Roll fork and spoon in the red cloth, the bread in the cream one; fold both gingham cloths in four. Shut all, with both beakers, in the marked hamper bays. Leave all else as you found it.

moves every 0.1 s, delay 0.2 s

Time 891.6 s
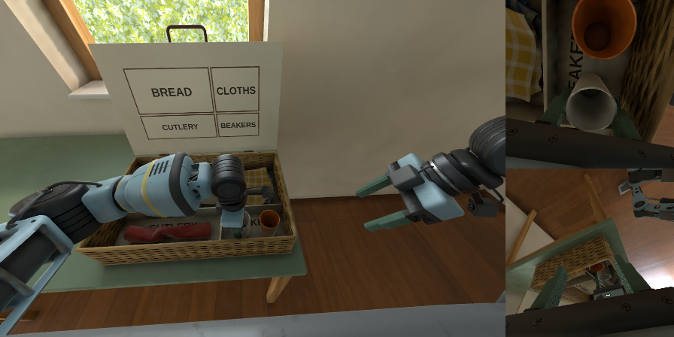C546 R561586303453588510480500402072e645548248 L492623311505600500496500400056e414575294 E497546

L500506500
L500500500500500500500
hold
hold
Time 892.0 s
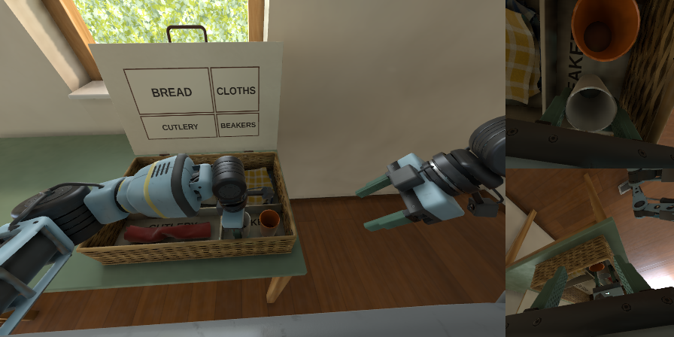C546 R561586303453588510480500402072e645548248 L492624311506600500496500400056e414576294 E497546

hold
hold
hold
L500500500500500500516
hold
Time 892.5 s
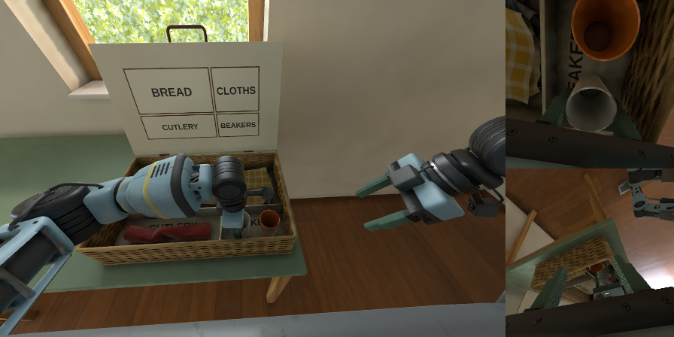C546 R561586303453588510480500402072e645548248 L492624311505600500496500400056e414576293 E497546

hold
hold
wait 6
L499493499
L499485499
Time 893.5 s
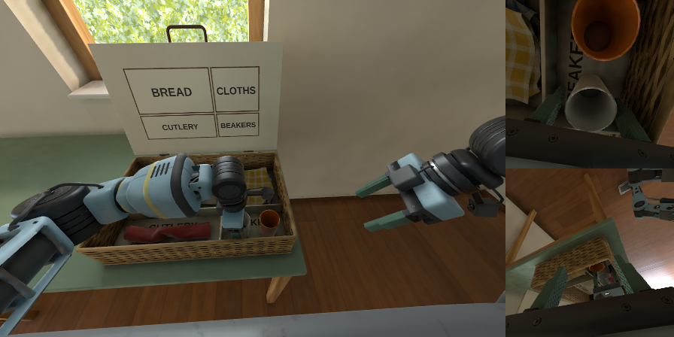C546 R561586303453588510480500402072e645548248 L492624311505600500496500400072e414576293 E497546

L500476500500500501500
L499472501
L498472500500502500500
L495474500500505500500
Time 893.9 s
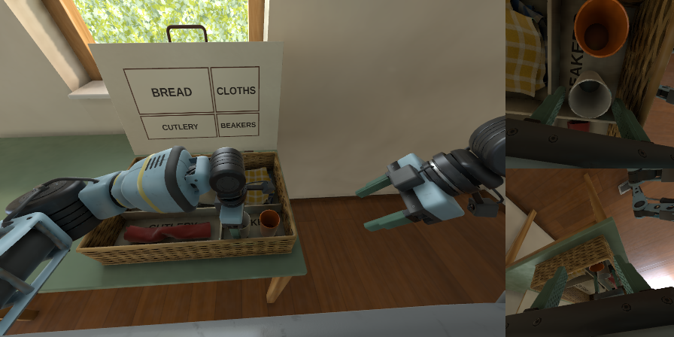C546 R561586303453588510480500402072e645548248 L491617311505600500496500400072e414573294 E497546

L491478499500509500500
L489482499500512500500
L487484499499513500500
L487484499499514500500e488487498
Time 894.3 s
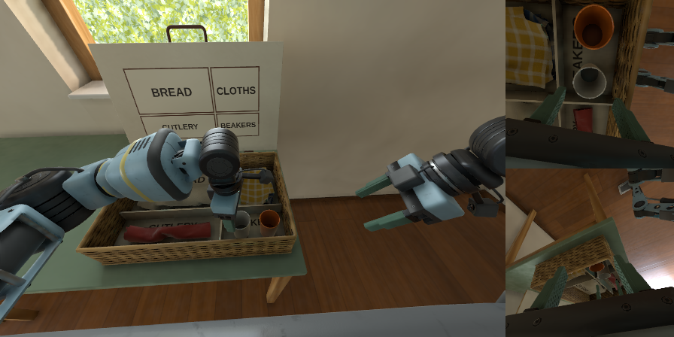C546 R561586303453588510480500402072e645548248 L489607311505600500488500401072e412568295 E497546

L487484499500514500500e488486498
L486484499500514500500e487482498
L487485499500514500500e487480498
L487484499500514500500e488482497
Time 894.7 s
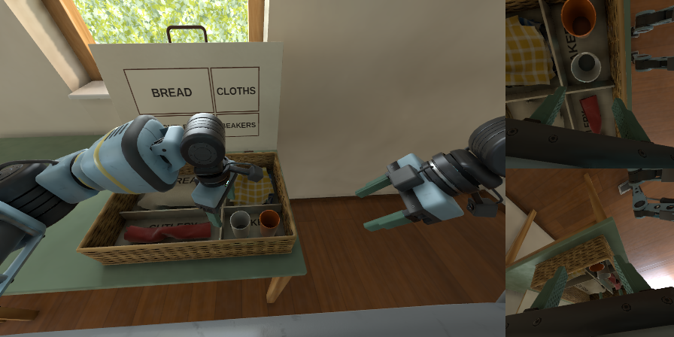C546 R561586303453588510480500402072e645548248 L483600310504600499466500406072e407563295 E497546

L487484499499514500500e489487496
L487485499499513500500e489485496
L489488499500511500500e490484496
L492491499500509500500e493487497
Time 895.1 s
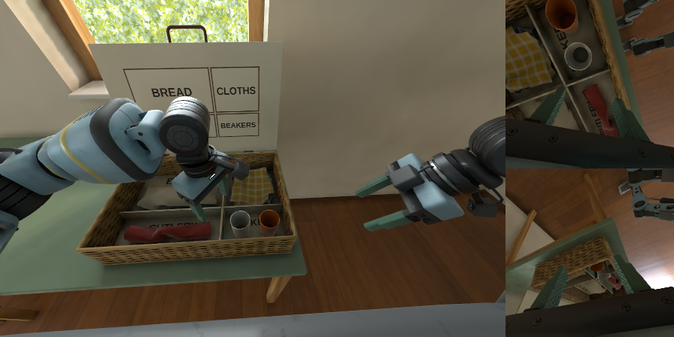C546 R561586303453588510480500402072e645549248 L477593309504600497447500415072e402555293 E497546

L496494499e496492498
hold
hold
hold
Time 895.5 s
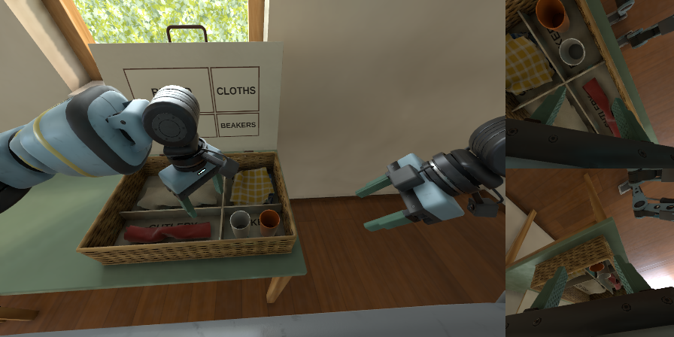C546 R561586303453588510480500402072e645549248 L474589309504600497438500421072e399550292 E497546

L498497503501504501497
L496494506502508502497
L494490509503512503497
L493489511504514504500e500484500
L493487512505515504497e499478499
